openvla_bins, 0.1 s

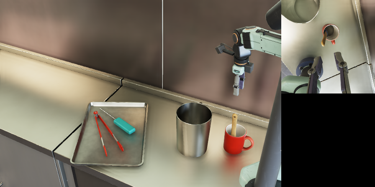R 324 -19 1132, 13 74 66, 59 -59 55, 26. Camera 975, -4 -81 -58

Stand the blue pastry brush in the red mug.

done
